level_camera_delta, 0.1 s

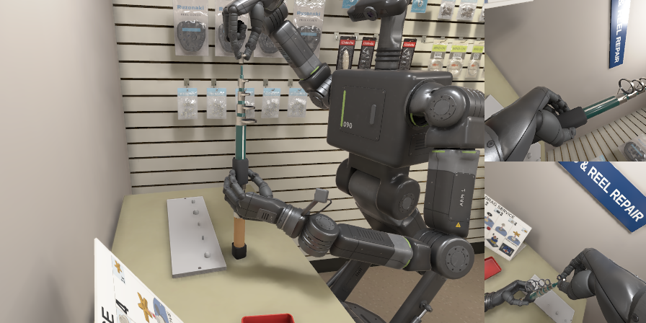R 0 -20 684, -3 100 -5, -90 -5 -44, 0, tips 16 38 124, 16 58 126, 7 44 67, -10 42 60, -22 40 55. L -1 255 677, -41 -40 82, 89 1 45, 28, tips 15 -22 125, 20 -64 126, 5 -65 126, -12 -64 122, -28 -60 109. Base. Camera 1285, 1 31 95, 100 -2 0

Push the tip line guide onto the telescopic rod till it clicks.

R499505500500498500500t500506499i501493498m500500500r500500500l500500500 L500501500500500500485t499478494i499514496m500504499r500503499l501502500 B500500500
